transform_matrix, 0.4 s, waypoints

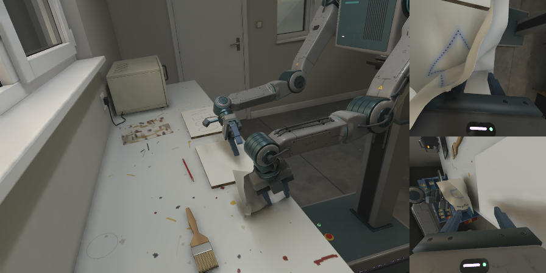R 693 90 78, 0 87 -50, 0 -50 -87, 76. L 659 343 30, -29 -13 -95, -96 6 29, 47. Camera 949 892 565, -15 -88 -45, -97 22 -11
right matrix: 1.000 -0.001 0.001 0.693 -0.001 -0.501 0.866 0.090 0.000 -0.866 -0.501 0.078; gripper: 0.076
left matrix: -0.020 -0.956 -0.294 0.659 -0.990 0.061 -0.128 0.343 0.140 0.288 -0.947 0.030; gripper: 0.047

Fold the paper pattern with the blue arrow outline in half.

right matrix: 1.000 -0.001 0.001 0.693 -0.001 -0.501 0.865 0.090 -0.001 -0.865 -0.501 0.079
left matrix: 0.055 -0.961 -0.272 0.657 -0.990 -0.016 -0.141 0.333 0.131 0.277 -0.952 0.043
